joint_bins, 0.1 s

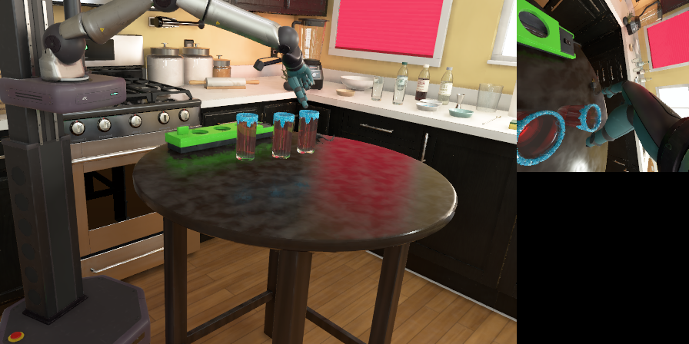R joints -13 65 27 47 19 50 -111, 679 389 1074, 41 17 -90, -39 92 0, 96, tips 15 -9 124, 23 103 125, 6 103 125, -10 40 66, -21 40 59. Torso joints 806. Base. Camera 1111 -949 1308, -37 87 -33, 91 41 6

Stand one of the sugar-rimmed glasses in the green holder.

128 129 128 126 128 129 128 255 128 128 128 128 128 128 128 128 128 128 128 128 128 128 128 128 128 128 128
